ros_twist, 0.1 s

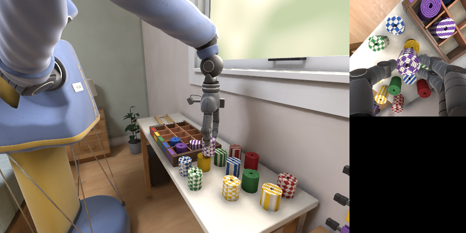R 725 -363 153, 0 -1 -100, 49 87 -1, 43, tips 0 -34 176, 15 32 178, -15 32 178. Base. Camera 531 -929 434, 11 94 -31, 99 -12 -3

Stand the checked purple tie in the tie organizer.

twist: {linear: {x: 0.070, y: 0.227, z: 0.000}, angular: {x: 0.00, y: 0.00, z: 0.00}}
gripper: {position: 0.028}
thumb: {thumb_x: 0.000, thumb_y: 0.000, thumb_z: 0.000}
index: {index_x: 0.000, index_y: 0.000, index_z: 0.000}
middle: {middle_x: 0.000, middle_y: 0.000, middle_z: 0.000}
cmd_vel: {linear: {x: 0.000, y: 0.000}, angular: {z: 0.00}}
